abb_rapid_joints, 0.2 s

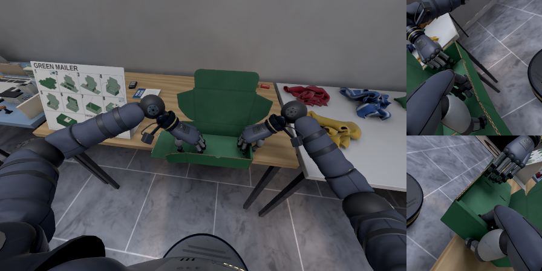R joints 45 31 -38 93 83 -91 -56, 501 -122 803, 0 0 -100, -14 99 0, 3, tips 20 41 122, 25 59 126, 5 58 125, -12 57 120, -27 54 109. L joints 59 48 -63 112 93 -69 -36, 441 107 832, 0 0 -100, 2 100 0, 46, tips 15 -17 124, 21 -77 126, 4 -77 125, -13 -77 122, -28 -80 109. Torso joints 592. Base. Head 8 49. Camera 128 11 1301, 65 9 -75, 14 -99 0
T_ROB_R: MoveAbsJ [44.7,31.3,-38.0,93.0,83.0,-91.0,-55.6], vmax, fine, tool0;
T_ROB_R: g_MoveTo 2.6;
T_ROB_R: Set_thumb [20.0,41.1,122.1];
T_ROB_R: Set_index [25.0,59.4,126.1];
T_ROB_R: Set_middle [4.5,58.1,124.7];
T_ROB_R: Set_ring [-12.0,56.7,120.1];
T_ROB_R: Set_little [-27.1,54.3,109.2];
T_ROB_L: MoveAbsJ [59.2,48.2,-63.4,111.5,93.5,-68.8,-36.1], vmax, fine, tool0;
T_ROB_L: g_MoveTo 45.6;
T_ROB_L: Set_thumb [14.6,-16.8,124.5];
T_ROB_L: Set_index [20.9,-77.3,125.6];
T_ROB_L: Set_middle [3.8,-77.5,125.3];
T_ROB_L: Set_ring [-12.6,-77.3,121.6];
T_ROB_L: Set_little [-27.6,-79.5,109.0];
Set_torso [592.2];
Set_base [0.0,0.0,0.0];
Set_head [8.1,48.7];

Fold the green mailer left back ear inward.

T_ROB_R: MoveAbsJ [44.6,31.3,-38.0,92.9,82.9,-91.0,-55.5], vmax, fine, tool0;
T_ROB_R: g_MoveTo 0.0;
T_ROB_R: Set_thumb [15.5,69.2,106.8];
T_ROB_R: Set_index [19.2,36.1,115.1];
T_ROB_R: Set_middle [5.0,51.1,121.3];
T_ROB_R: Set_ring [-11.8,55.1,119.7];
T_ROB_R: Set_little [-27.3,53.5,108.8];
T_ROB_L: MoveAbsJ [59.3,48.1,-63.3,111.2,93.9,-69.0,-36.1], vmax, fine, tool0;
T_ROB_L: g_MoveTo 45.8;
T_ROB_L: Set_thumb [14.7,-17.1,124.5];
T_ROB_L: Set_index [21.0,-76.7,125.6];
T_ROB_L: Set_middle [4.2,-77.5,125.9];
T_ROB_L: Set_ring [-12.6,-76.7,121.6];
T_ROB_L: Set_little [-27.6,-79.2,109.0];
Set_head [7.9,48.8];
